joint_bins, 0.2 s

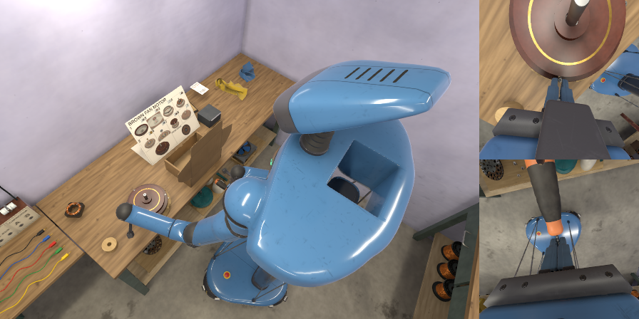R joints -30 -20 112 0 -93 -150, 281 -98 69, 0 0 -100, 0 -100 0, 5. L joints 18 20 69 14 -87 -79, 558 315 80, 12 -21 -97, -87 -49 0, 8. Torso joints 824. Base. Camera -8 502 1380, 25 -51 -83, -80 -58 11

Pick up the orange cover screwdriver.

128 128 128 128 128 128 0 128 129 123 128 132 127 0 128 128 128 128
